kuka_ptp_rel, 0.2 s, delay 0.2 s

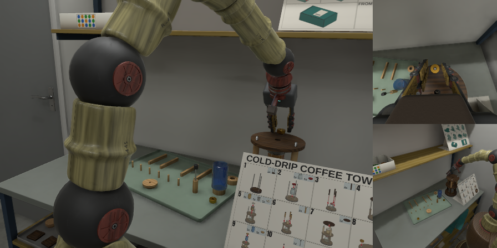R joints 35 10 17 94 24 26 -36, 641 -370 1117, 56 -18 -81, -31 -95 0, 39. Torso joints 188. Base. Camera -361 -225 1397, 94 17 -28, 19 -98 2

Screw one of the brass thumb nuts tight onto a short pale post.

PTP_REL {A1 2.97, A2 3.71, A3 -0.01, A4 -5.63, A5 3.99, A6 11.42, A7 -16.79}
